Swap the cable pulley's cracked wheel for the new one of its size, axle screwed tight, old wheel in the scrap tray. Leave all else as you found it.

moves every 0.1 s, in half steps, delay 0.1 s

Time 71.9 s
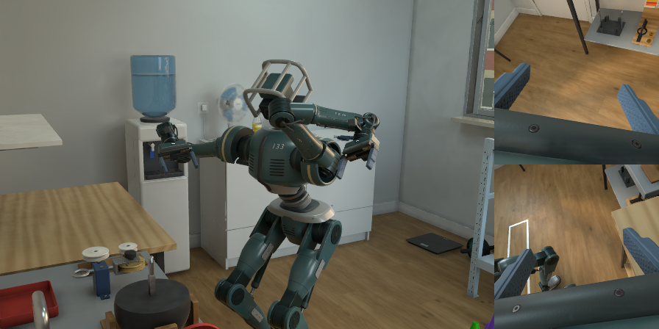C513 R439617724537558428409510461110e427623828 L585599637466560428437543565110e530556669

hold
R500496500 L500496500
R500486500e500486500 L500486500e500486500
R500474500e500474500 L500472500e500472500
R500462500e500462500 L500462500e500462500
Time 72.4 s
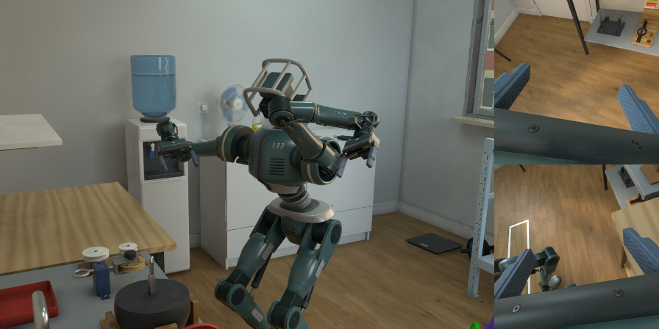C513 R439614724537558428409510461110e427620828 L586596637466560428437543565110e530553670

R500452500e497452501 L500452500e498458503
R500450500e497450501 L500452500e498458503
R500456500e500456500 L500456500e499460502
R500460500e500460500 L500460500e500460500
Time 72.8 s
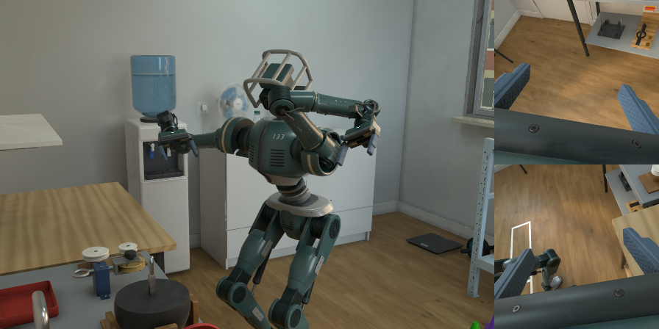C513 R439605724537558428409510461110e427612828 L586587637466560428437543565110e530546670

R500462500e500460500 L500460500e500460500
R500464500e500462500 L500464500e501460498
R500460500e500460500 L500460500e500460500
R500458500e500460500 L500460500e500460500
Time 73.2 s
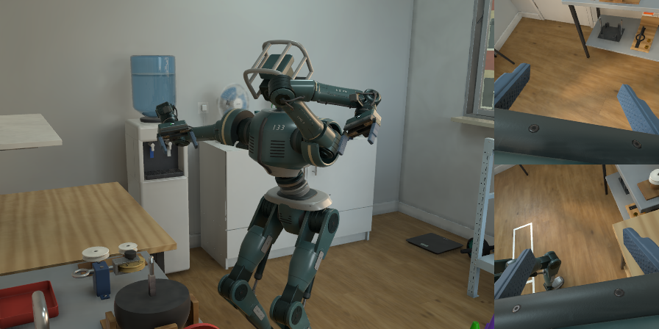C513 R439596724537559428409510461110e427603828 L586578637466560428437543565110e530537670

R500460500e500460500 L500460500e500460500
R500462500e500462500 L500462500e500460500
R500462500e500462500 L500462500e501460498
R500462500e500462500 L500462500e500460500
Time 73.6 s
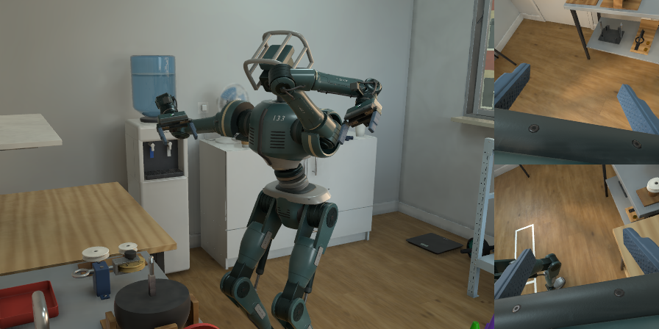C513 R439587724537558428409510461110e427594828 L586569637466560428437543565110e530528670

R500464500e500464500 L500464500e501462498
R500474500e503474499 L500474500e502464494
R500488500 L500488500e501478496
hold
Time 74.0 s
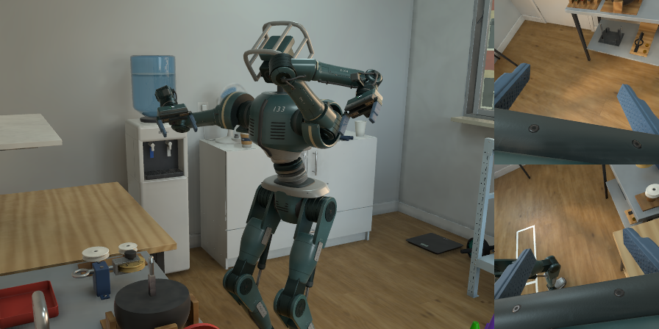C513 R439581724537559428409510461110e427587828 L586563637466560428437543565110e530520670

hold
hold
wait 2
B502501499
B505504497
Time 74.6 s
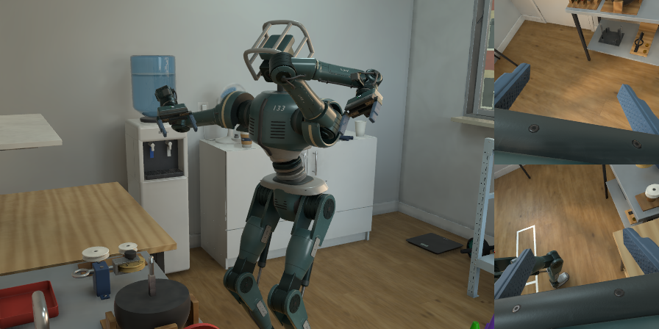C513 R439581724537558428409510461110e427587828 L586563637466560428437543565110e530519669

B509508495
B513512492
B518516490
B522519488
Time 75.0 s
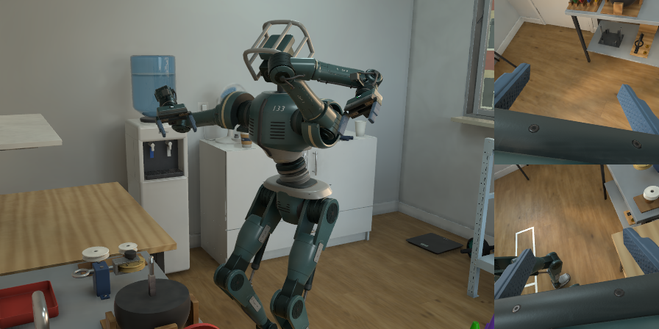C513 R439581720536558427408510462110e429587823 L583563631464560428439543566110e528519662

R499500497 B525522486
B528525484
B532527482
B535530480
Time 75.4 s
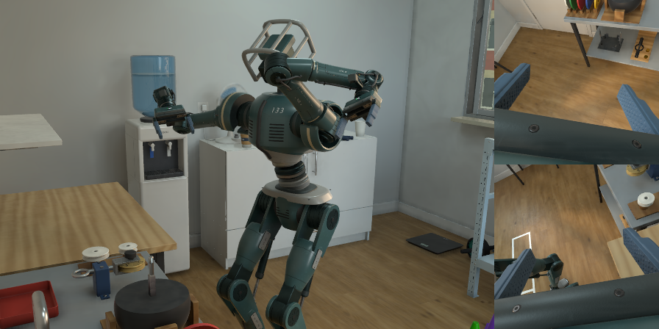C513 R437581711533558426407510466110e431586815 L578563616462560430441543569110e525519651

B537532479
B539534478
B541535477
B543536476
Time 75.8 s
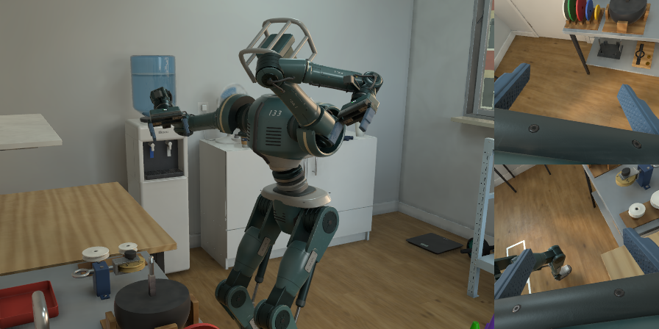C513 R434581696528558424405510472110e434586801 L569563593457560432445543572110e517519631

B544537475
B544537475
B544538475
B544538475
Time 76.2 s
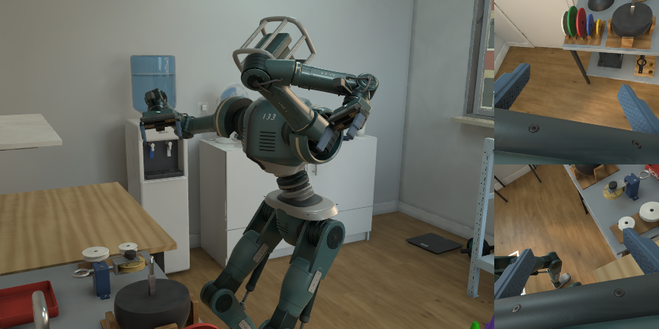C513 R428581680523558422403510479110e437586784 L555563566452560436451543576110e507519609

B543537476
B542535476
L499500502 B540534477
B539533478
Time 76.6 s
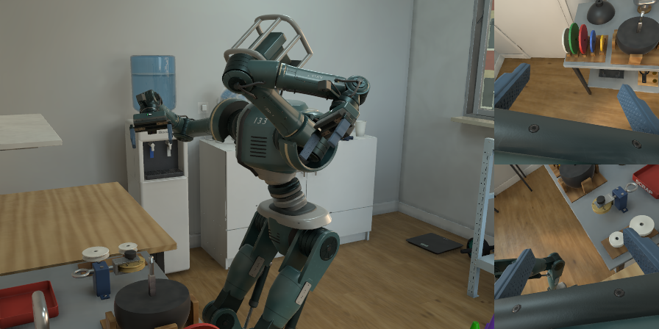C513 R422581663517559421401510486110e438586767 L540563541448560440457543580110e495519587

B537532479
B533529481
B530526483
B528524485
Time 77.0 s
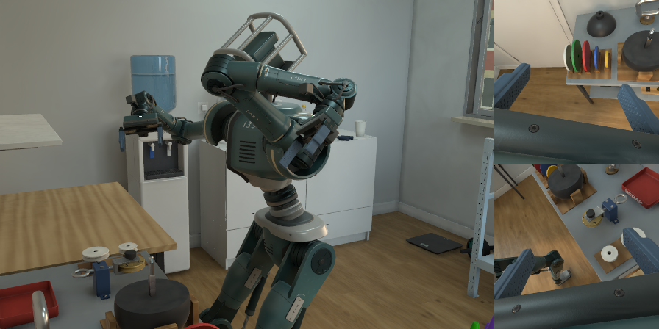C513 R415581650512559420401510493110e438586752 L525563520444560443462543582110e483519569

B525521486
B520518488
B516514491
B512510493
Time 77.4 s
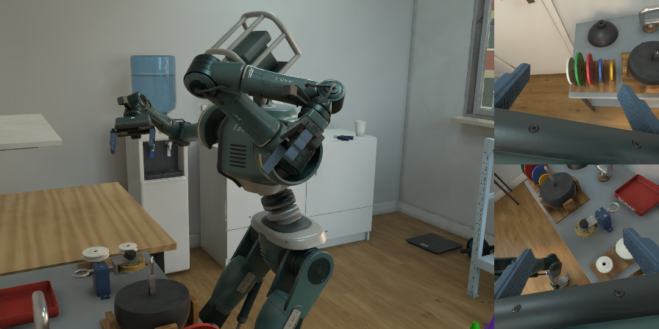C513 R410581641508559419401510497110e438586742 L515563506442560445466543584110e475519557

B508507495
hold
hold
hold
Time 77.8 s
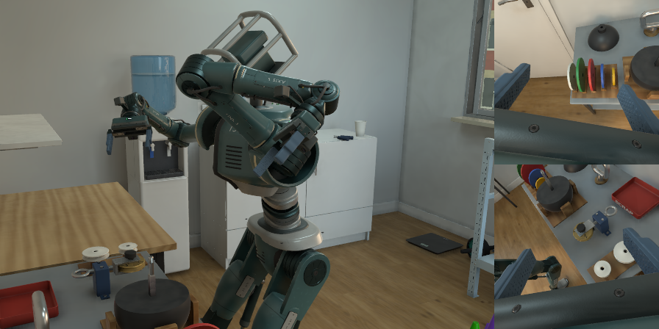C513 R409581638507559419401510499110e437586739 L511563502441560446467543584110e472519553

hold
hold
hold
hold
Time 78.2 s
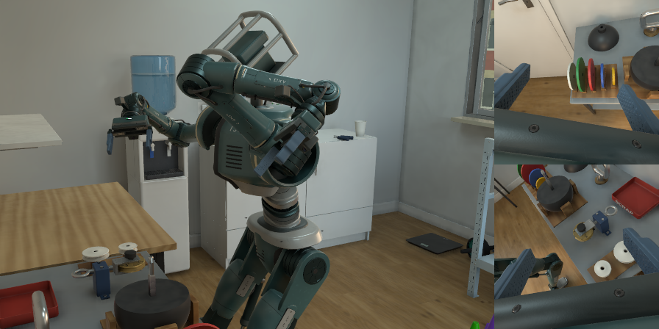C513 R409581638507559419401510498110e437586739 L511563502441560446467543584110e472519553

R495514497505506496494 L514490500499494494460e504490515
R490530493510512492500 L532480500499488487460e509482530
R486544493513518487500 L549468502500480483460e505488525
R481556489517522485500 L563460504500474478461
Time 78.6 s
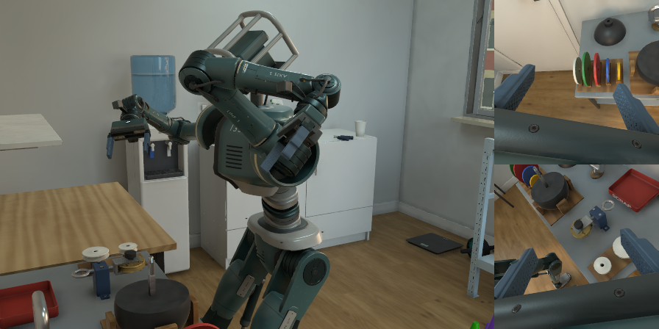C513 R407586637504563423402516507104e437583740 L517559502450564441463546581090e473517557

R478562485520526485500 L566454506500472476500
R480564487522528486500 L561452510498470474500
R482566488521530487500 L558448515498470474500
R481564489521530490500 L551446520500470476500
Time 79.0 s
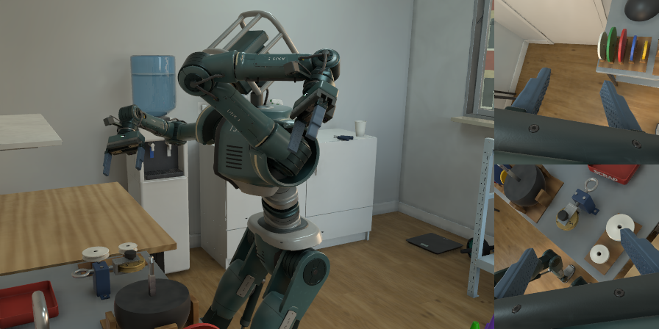C513 R402600634497574433408524530104e432586735 L531548505477570433456554572060e471519558

R482562490521530490500 L546446524501470477500e484524484
R482560490520532492500 L539444529501470477500e482528480
R482560490519534496500 L530442530500470476500
R483558493519534501500 L521440533498470477500
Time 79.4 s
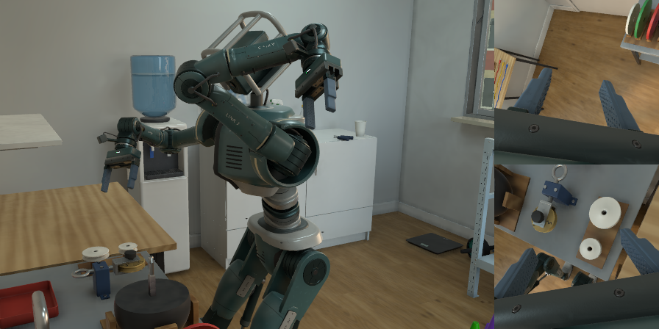C513 R399612632489583445418523552104e428592730 L539537510502572431452561563060e468523556

R481554497517534504500 L513440535498470477500
R481550497514534507500 L504440537500470476500
R479546498512534511500 L496442538500470476500
R477542502513534513500 L488444540498470477500
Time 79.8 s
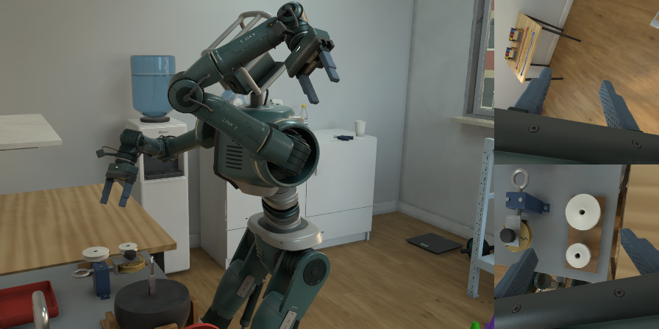C513 R395624631474588460433513573104e425598724 L541523518530569434451571551060e464529556

R478536504509532516500 L480444540498470477500e483536486
R478528504505528518500 L473446540498470477500e484538484
R482520505503522517500 L465450541497470476500e485540487
R488510504502516511500 L456454543497470476500e484540492
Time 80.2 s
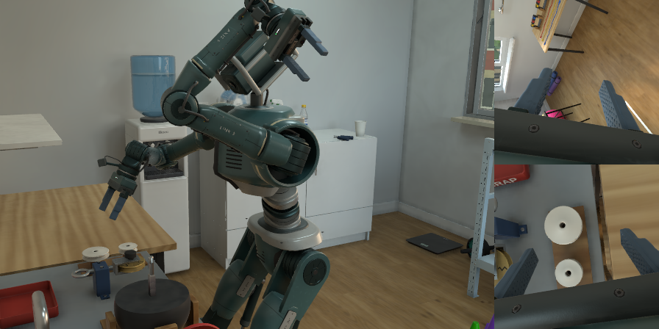C513 R390631632456586473451502587104e424604719 L536511526556560443454580539060e460536554

R493504503501508506500 L450458541496470478500e486540488
L448462542494470477500e488540489
L442468543494470477500e489542488
L437472544494470477500e488542497
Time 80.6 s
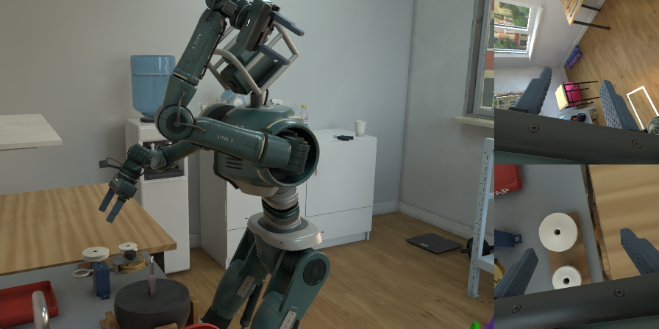C513 R389632632451584476456500590104e424606717 L525502536577546456462589526060e457545552

L434480545494470477500e489540502
L433484546493472478500e491540499
L431490545493470478500e495538489
L428496546492468480500e497536486
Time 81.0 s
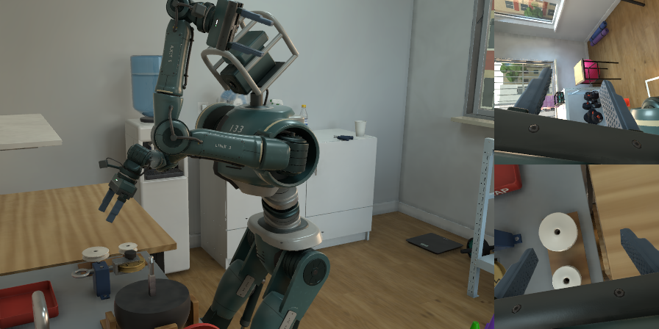C513 R389632632451584476455500590104e424606718 L510498546592529473474595514060e455555551

L427504547492468480500e500536483
L429508551491468482500
L431516552491468484500
L430522554490468486500
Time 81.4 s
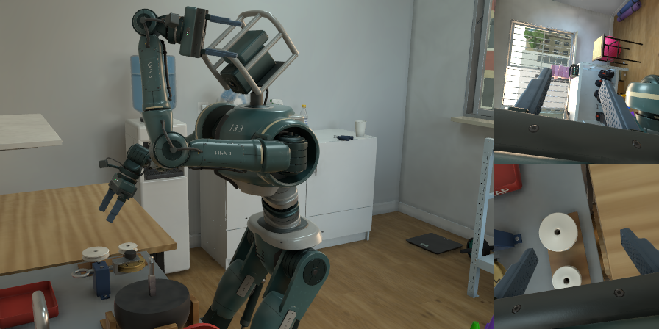C513 R389632632451584476455500590104e424605718 L492499558599512497488599502060e454564548

L432528558491466489500
L436534558490464491500
L440542561489464495500e506520480
L441548562488464499500e508520481
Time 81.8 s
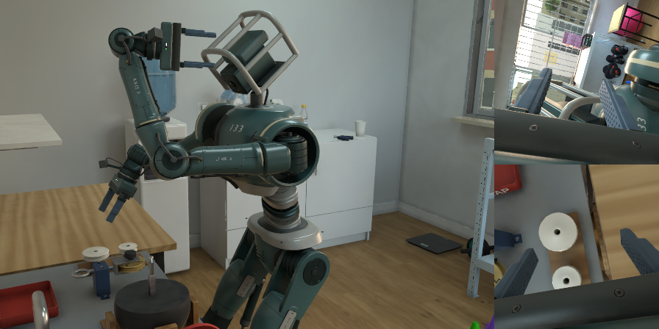C513 R389632632451584476455500590104e424606718 L478507571597506522496600492060e455570545

L444554561486464503500e508516481
L447560561486464507500e509514480
L451566559485466512500e507510483
L453570555483470515500
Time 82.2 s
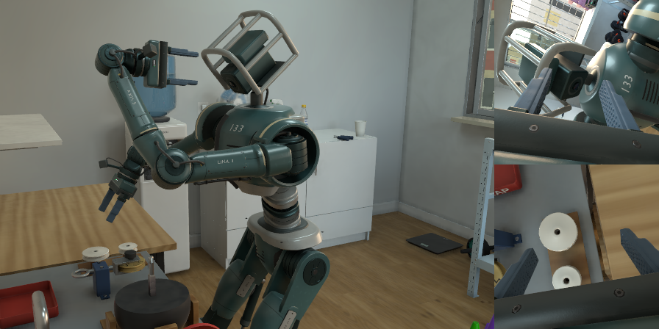C513 R389632632451584476455500590104e424605718 L467518582589511544497598482060e456573542

L455574552480472518500
L457578546479472520500e507510486
L457584539478474522500e511504476
L455588535478478522500e513494470
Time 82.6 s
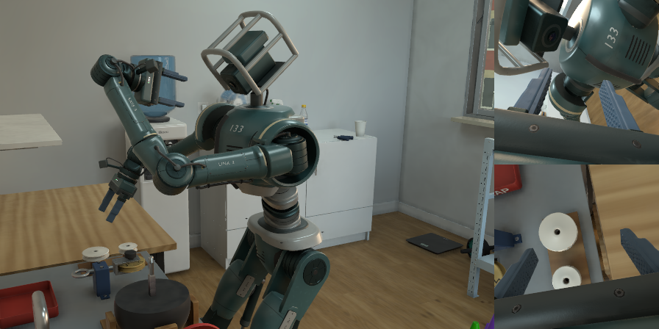C513 R389632632451584476455500590104e424606718 L457534593576530558490593466060e457575540

L457590529475480522500e521482459
L457594521474480524500e524472454
L457596514474482524500e522470460
L456600511473486523500e516476472
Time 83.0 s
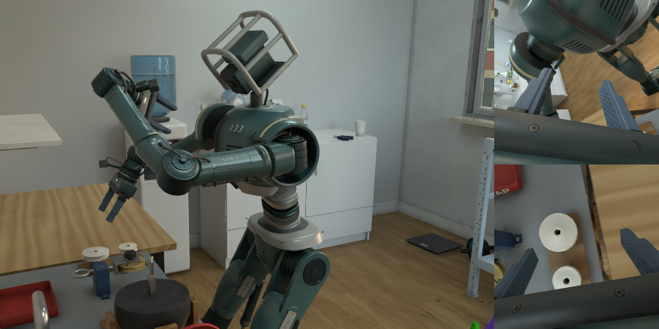C513 R389632632451584476455500589104e424605718 L448554599560552561482583447060e461572532

L457602507473488523500e513482480
L458602501473488523500e510494485
L458604494470488523500
L461604490468490522500
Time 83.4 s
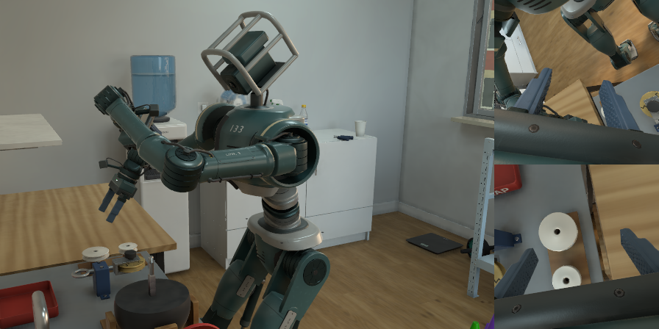C513 R389632632451584476455500590104e424606718 L438577600544573553475566429060e464569528

L463606487468492522500
L463606483470494523500
L466608479470496523500
L467608478470498523500
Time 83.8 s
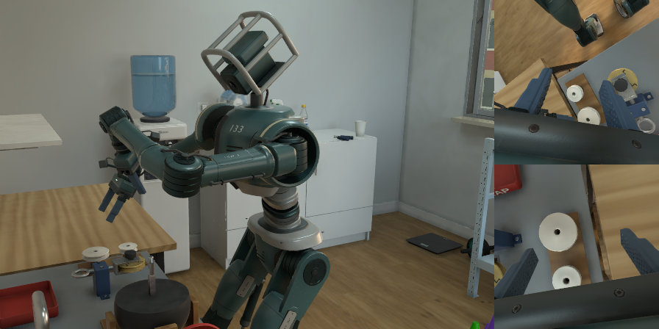C513 R389632632451584476455500590104e424606718 L430603597527591533470540413060e464574527

L468608476469500525500e502516501
Re500498500 L472606474470502526500e500514500
L476600474472506524500
L477592473474506524500
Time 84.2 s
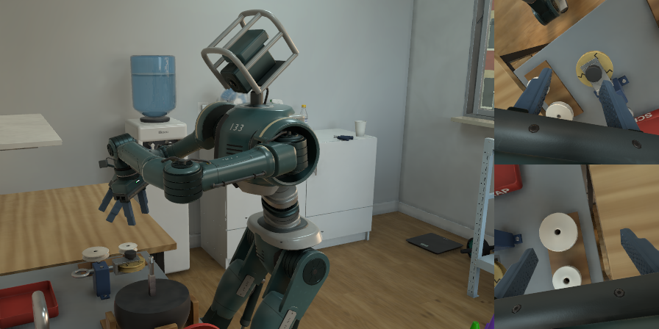C513 R389632632451584476455500590104e424605718 L424624592512598514465517408060e465576528

L482570480480506518500
L490548486487504513500
L494524494
hold
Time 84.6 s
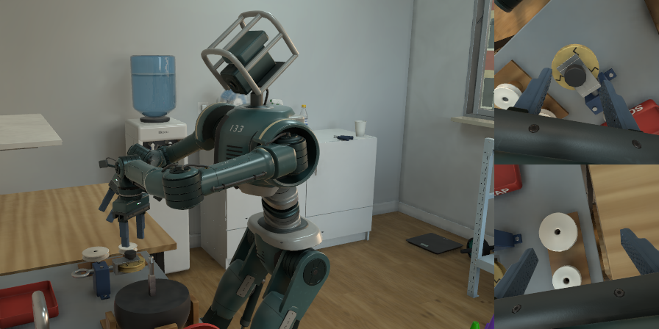C513 R389632632451584476455500590104e424605718 L421638588500600500460500408060e464580528

hold
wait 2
L495512504500500500486
L490526508
L490536508
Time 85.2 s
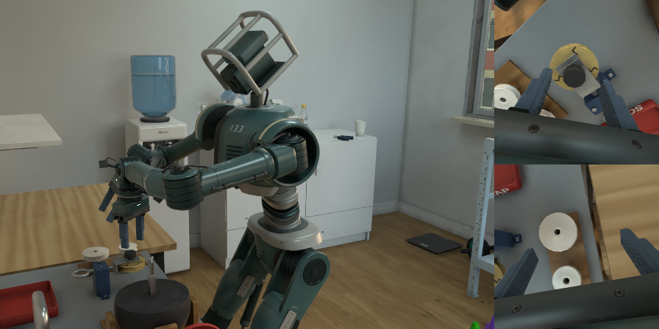C513 R389632632451584476455500590104e424605718 L420640589500600500460500408050e464582530

L492538504
L495536504
L499528502
L500516500
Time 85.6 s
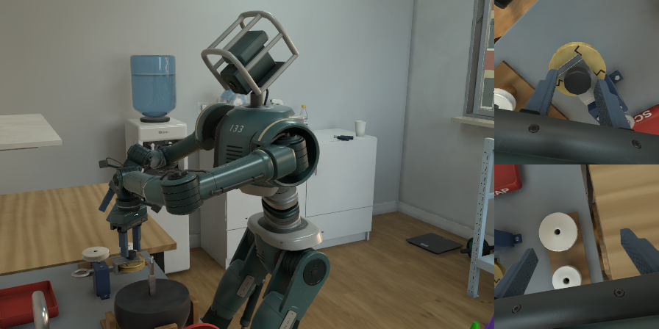C513 R389632632451584476455500590104e424605718 L419647590500600500460500408046e464585531

hold
hold
L500500500500500500474
hold
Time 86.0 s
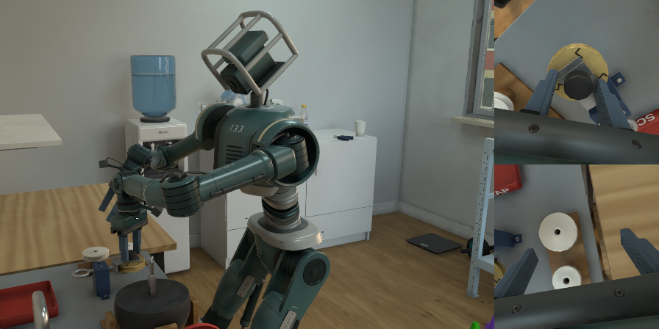C513 R389632632451584476455500590104e424605718 L419649590500600500460500408045e464586531

hold
hold
L501500503500494500500
L501498503502458501500
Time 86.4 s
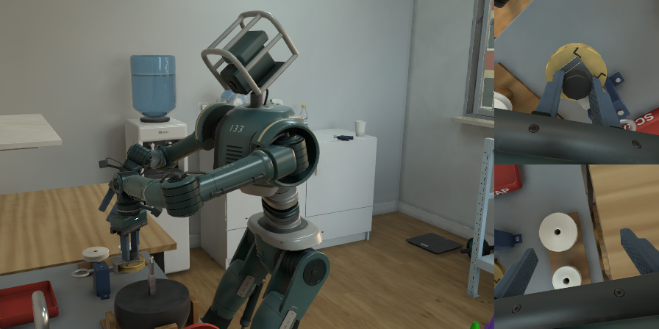C513 R389632632451584476455500590104e424605718 L418649589500600500461500408032e464586531

L501498503501416503500
L502498504501396503500
L502498504502392501500
L502498504502392501500
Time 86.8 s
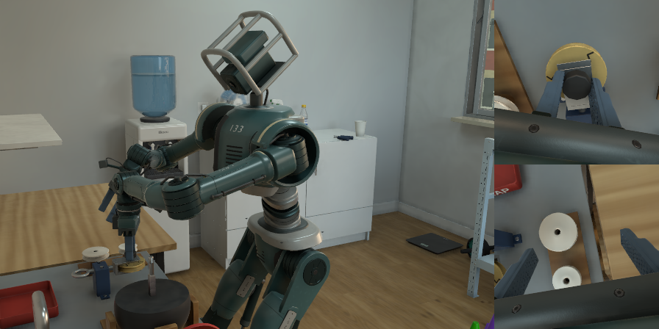C513 R389632632451584476455500590104e424605718 L418649589500600500530500405031e464588531

L502498504502394501500
L502498504501394503500
L502498504502394504500
L502498504502394504500
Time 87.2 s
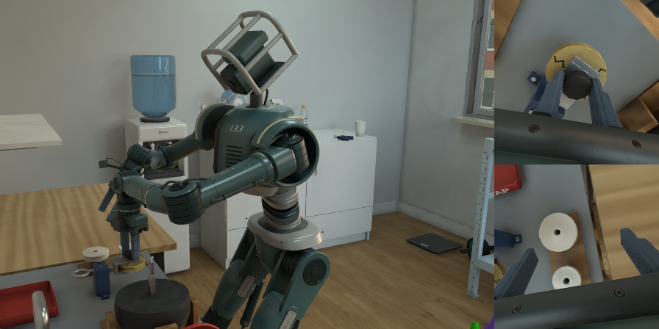C513 R389632632451584476455500590104e424605718 L418649589500600499589499454031e465591532

L502498504503394502500
L502498504502394504500
L502498504502394504500e509526501
L502498504501394506500
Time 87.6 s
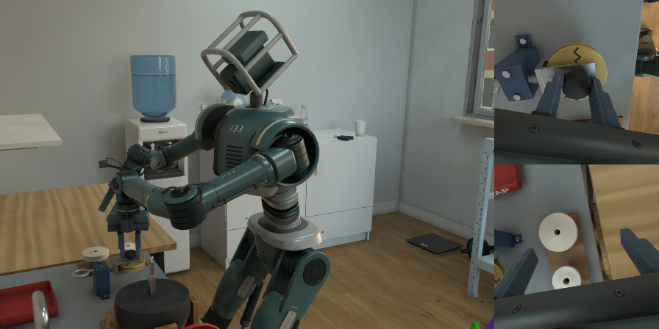C513 R389632632451584476455500590104e424605718 L418649589501600499598499521032e465593533

L502498504501392506500
L502498504501394506500
L502498504501394503500
L502498504501394503500
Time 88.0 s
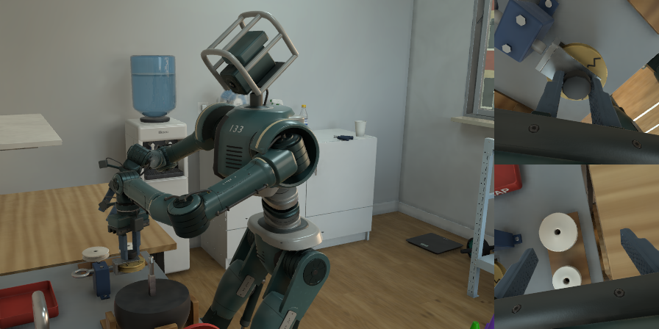C513 R389632632451584476455500590104e424606718 L418649589500600500545499590032e467599534

L502498504501394503500
L502498504499394502500
L503496507500394500500
L503498507501394503500e502512508
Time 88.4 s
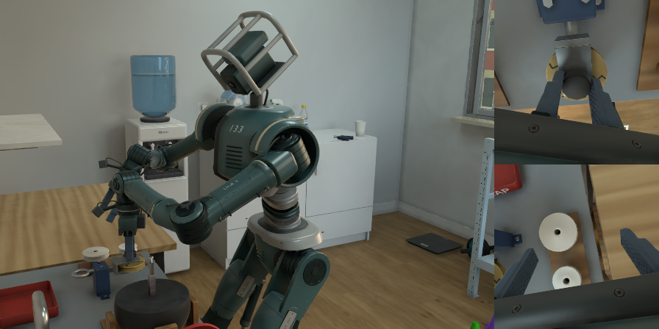C513 R389632632451584476455500590104e424606718 L418649589500600500477500597032e468603535

L503496507501396503500
L503498507502394501500e501502503
L503498507502394501500e499498502
L503496507503394502500
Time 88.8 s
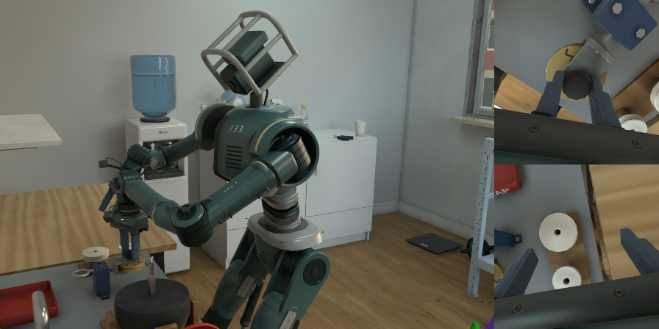C513 R389632632451584476455500590104e424605718 L418649589500600499410501543032e468605536

L503496507503402502500
L503496507503438502500
hold
hold
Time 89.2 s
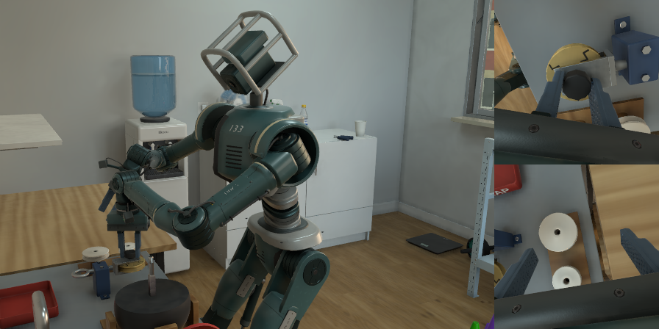C513 R389632632451584476455500590104e424605718 L418649589501600499400501497032e469607538

hold
L500500500500500500500
hold
hold
hold
